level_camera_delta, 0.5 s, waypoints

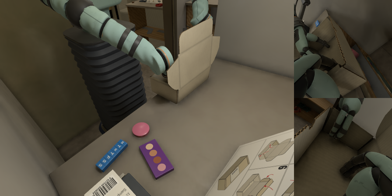R 78 432 576, -7 99 14, 89 0 45, 52, tips 13 6 104, 18 71 105, 4 69 103. L 146 418 712, 3 100 4, 56 -5 82, 52, tips 13 -7 104, 18 -71 106, 4 -72 105. Base. Camera 1286, -8 63 77, 99 12 0

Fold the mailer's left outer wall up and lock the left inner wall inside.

R497511501501500501499t499502500i500500500m499502502 L500459497500500500499t500500500i500500500m500499500 B500500500
